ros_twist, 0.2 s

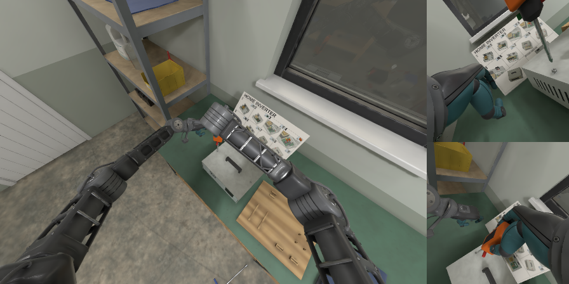R 588 69 321, -1 2 -100, 100 -5 -1, 36, tips 14 21 124, 20 72 125, 4 72 125, -13 71 122. L 695 144 139, 23 -25 -94, -62 71 -34, 14, tips 17 -26 106, 17 -68 107, 6 -43 74, -10 -40 66. Base. Head 11 59. Camera 226 13 827, 51 10 -86, 20 -98 0

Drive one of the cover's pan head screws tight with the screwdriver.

right_twist: {linear: {x: 0.000, y: 0.001, z: -0.024}, angular: {x: 0.00, y: 0.00, z: 0.00}}
right_gripper: {position: 0.021}
right_thumb: {thumb_x: 0.000, thumb_y: 0.000, thumb_z: 0.000}
right_index: {index_x: 0.000, index_y: 0.000, index_z: 0.000}
right_middle: {middle_x: 0.000, middle_y: 0.000, middle_z: 0.000}
right_ring: {ring_x: 0.000, ring_y: 0.000, ring_z: 0.000}
left_twist: {linear: {x: 0.000, y: 0.000, z: 0.000}, angular: {x: 0.00, y: 0.00, z: 0.00}}
left_gripper: {position: 0.014}
left_thumb: {thumb_x: 0.000, thumb_y: 0.000, thumb_z: 0.000}
left_index: {index_x: 0.000, index_y: 0.000, index_z: 0.000}
left_middle: {middle_x: 0.000, middle_y: 0.000, middle_z: 0.000}
left_ring: {ring_x: 0.000, ring_y: 0.000, ring_z: 0.000}
cmd_vel: {linear: {x: 0.000, y: 0.000}, angular: {z: 0.00}}
head: {pan: 0.00, tilt: 0.00}
